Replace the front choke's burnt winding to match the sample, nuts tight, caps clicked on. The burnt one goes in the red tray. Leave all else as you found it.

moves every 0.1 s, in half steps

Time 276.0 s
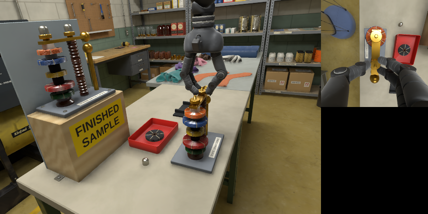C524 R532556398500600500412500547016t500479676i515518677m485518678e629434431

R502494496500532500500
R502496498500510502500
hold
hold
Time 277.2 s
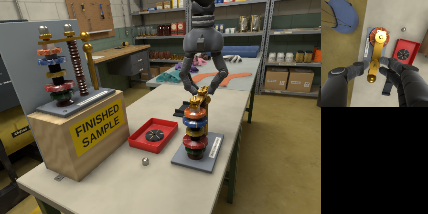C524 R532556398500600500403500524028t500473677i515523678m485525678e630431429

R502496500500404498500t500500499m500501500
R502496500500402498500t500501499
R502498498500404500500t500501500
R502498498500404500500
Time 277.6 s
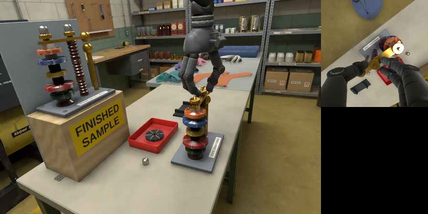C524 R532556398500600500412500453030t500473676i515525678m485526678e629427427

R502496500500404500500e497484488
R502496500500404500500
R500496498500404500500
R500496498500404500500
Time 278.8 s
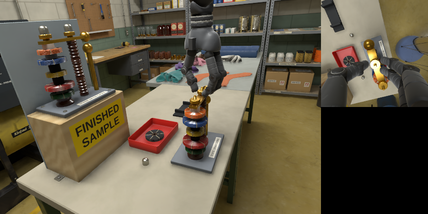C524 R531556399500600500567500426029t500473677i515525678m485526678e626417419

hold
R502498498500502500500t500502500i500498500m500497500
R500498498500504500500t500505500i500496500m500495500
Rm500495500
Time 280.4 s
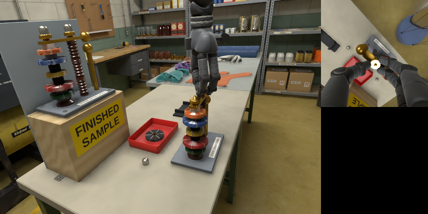C524 R531556399500600500521500402017t500479676i515520677m485517678e627420422

R504496496500538500500
R504496496500536500500
R504496496500536500500
R504496496500536500500
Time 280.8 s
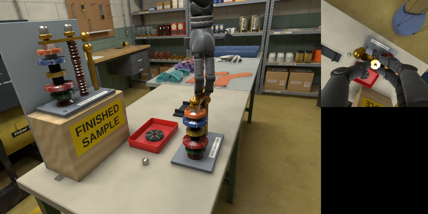C524 R531556399500600500494500400017t500479676i515520677m485518678e628422423

R504496496500538500500
R504496496500538500500
R504496494500536500500
R504496494502526500500
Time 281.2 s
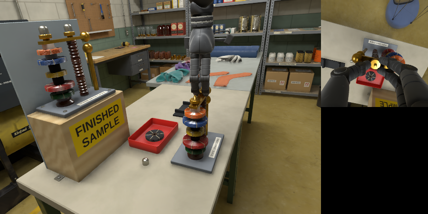C524 R531556399500600500468500405017t500479676i515520677m485518678e628423424

R504496494502518500500
R504496494500514500500e502504504
R504496496500512500500
R504496496500512500500
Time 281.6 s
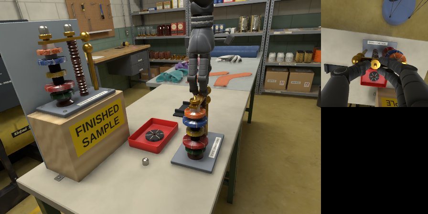C524 R531556399500600500458501409017t500479676i515520677m485518678e628423424

R504496494500514500500
R502496498500496500500
hold
hold
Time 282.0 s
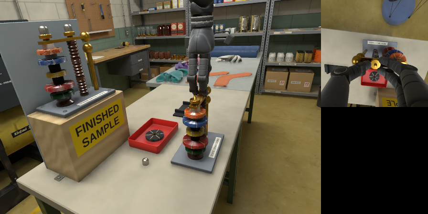C524 R531556399500600500458500409017t500480676i515520677m485518678e628423424

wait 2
Rt500515494i500489496m500490496
R502496496500502502500t500504499i500497499m500498499
Rt500499500i500501500m500501500
R502494498t500498500i500502500m500502500
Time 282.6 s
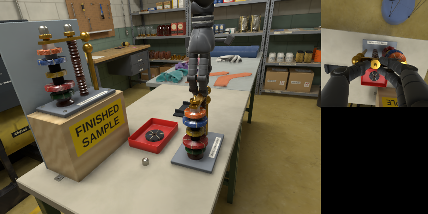C524 R531556399500600500458500409020t500478677i515521678m485519678e629424425

R502484498t500497500i500503500m500503500
R502472496t500495500i500505500m500507500
R500452496t500493500i500507500m500509500
R494438494500496500500i500504500m500507500
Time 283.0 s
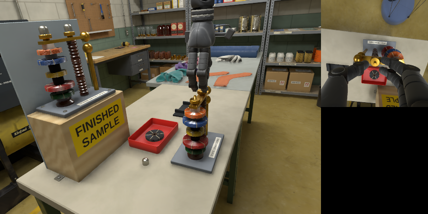C524 R531551399500600500457500409031t500473677i515527678m485525678e630421423

R473446486500482500500i500502500
R450466477500468498500
R432496472500460498500
R422518469500456500500
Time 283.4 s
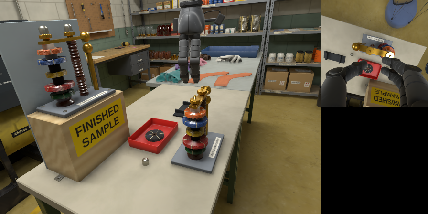C524 R521544395500600501477501403036t500470677i515528678m485529678e621414417

R426532469500454500500e409496484
R428538471500454502500e409500482
R432544470498456502500e413508486
R436550470498458502500e413522492
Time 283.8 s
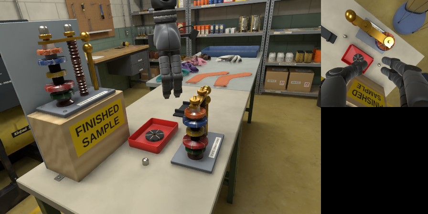C524 R505553389501600500511500401036t500470677i515528678m485529678e599413412

R434558472500460504500e417548511
R438562474500462504500e421554513
R442570478498464502500
R448574477500468502500
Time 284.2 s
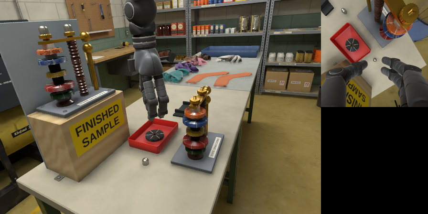C524 R491567383501600500539500408036t500470677i515528678m485529678e580421410

R457578479500474504500e433568514
R467582484500478504500e444578526
R482584493498486502500
R492576499500492502500
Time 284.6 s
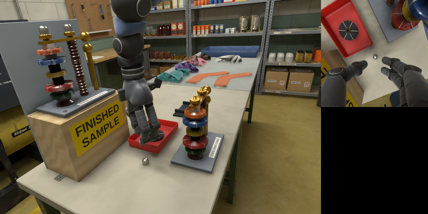C524 R483585380501600500554500416036t500470677i515528678m485529678e566433411

R498556498
R502534498
R504512498
hold
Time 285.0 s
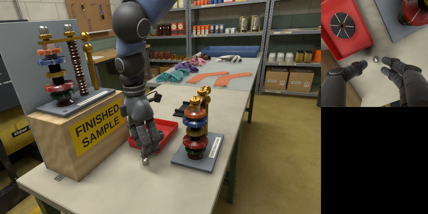C524 R482594380500600501555500416036t500470677i515528678m485529678e561437412

hold
R502506498
R502518496
R502532494
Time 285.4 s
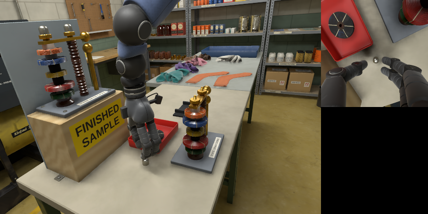C524 R483596380500600501555500416036t500470677i515528678m485529678e560438412

R502540494
R502534496498500502500
R502522498
R502512500
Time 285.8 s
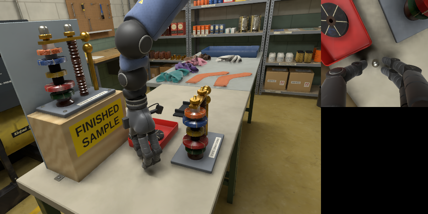C524 R482604379500600500555500416036t500470677i515528678m485529678e558443413

R502508498
R502504496
hold
R502500498
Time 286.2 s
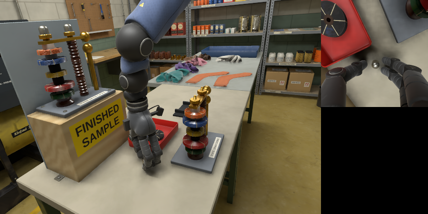C524 R483605379499600500555500416036t500470677i515528678m485529678e557444413

hold
Rt500504500i500497501m500497501
Rt500505500i500496500m500496500
Rt500505500
Rt500505500i500495500m500495500
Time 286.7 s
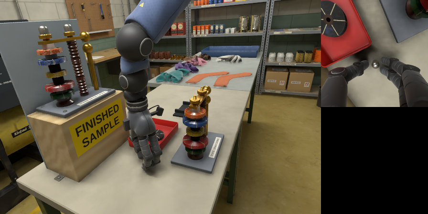C524 R482605379500600500555500416029t500474677i515525678m485525678e557444413

Rt500505500i500495500m500495500
Rt500505500
Rt500505500i500495500m500495500
Rt500505500i500496500m500496500
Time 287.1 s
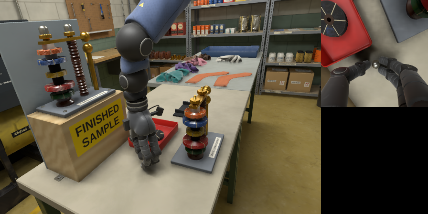C524 R482605379499600500555500416018t500479677i515520678m485520678e557444413

Rt500505500i500496500m500496500
Rt500505500i500495500m500495500
Rt500505500
Rt500502500i500495500m500495500
Rt500503498i500499499m500499499
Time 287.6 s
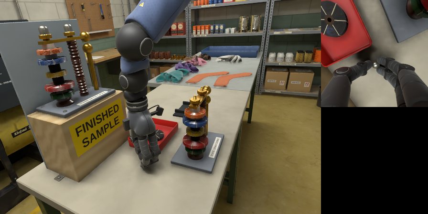C524 R482605379499600500555500416011t500483677i515516678m485516678e557444413

Rt500506497i500497498m500497498
Rt500510495i500495497m500495497
Ri500494498m500494498
Rt500509497
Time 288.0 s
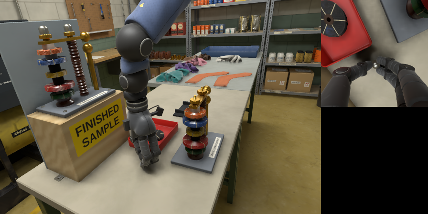C524 R482605379499600500555500416008t500484675i515515677m485515677e557444413

hold
hold
R502494498m500494498
R502488498
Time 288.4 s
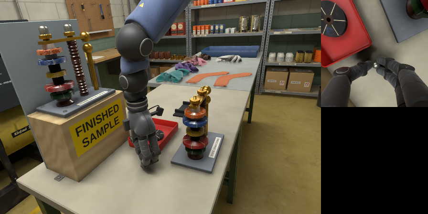C524 R482605379500600500555500416008t500485676i515515678m485515678e557444413

R502474498
R504460496
R506436496
R508414497502498500500
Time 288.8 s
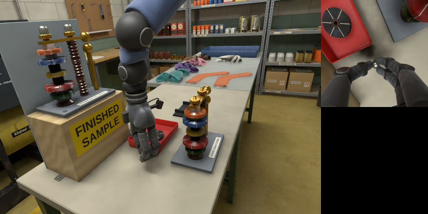C524 R483597379499600500555500416008t500485676i515515678m485515678e561439413

R514400499502496500500
R520396499500494498500
R526396498500490498500
R534400500500486498500
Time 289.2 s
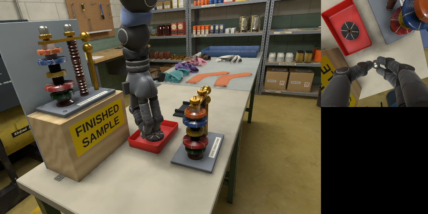C524 R487575380499600500559501419008t500485676i515515678m485515678e574427412

R544402499500484498500
R554408501500480498500
R564414502502476498500
R574426501502474498500
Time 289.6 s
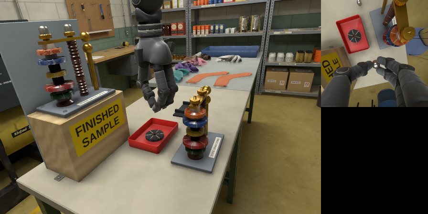C524 R498556380498600500570501429008t500485676i515515678m485515677e592417413

R582438503500470498500e587484514
R586450502500468496500e587494518
R584468503500468496500e579500517
R576486501502472496500
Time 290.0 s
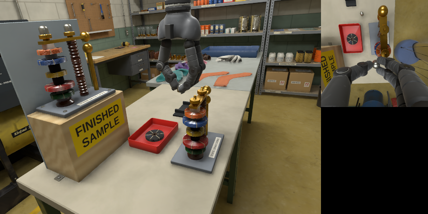C524 R515546381499600500585501447008t500485676i515515678m485515678e612415417

R552502499502480498500
R528512498500490498500
R512512499500496498500
R504502500500498498500
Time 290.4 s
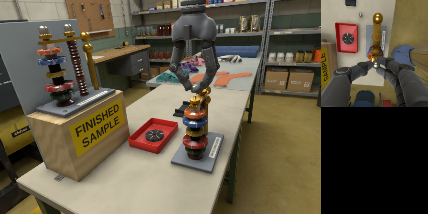C524 R523547382499600500589501455008t500485676i515515678m485515678e618416418

hold
Rt500507497i500493497
Rt500509497i500492497m500492497
R502504498t500512495i500489496m500489496
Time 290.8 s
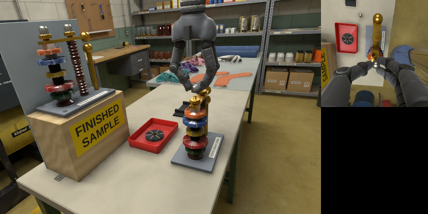C524 R523547382500600500590500456008t500485676i515515677m485515677e618416418

R502512500t500513495
R502514500i500489496m500489496
R502512498
R502512496
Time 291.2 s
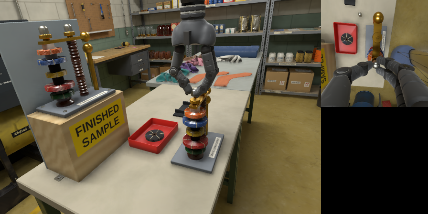C524 R523550382500600500590500455007t500485676i515514677m485515677e616418419

R502512496
R502510498
R502508498
R502510498
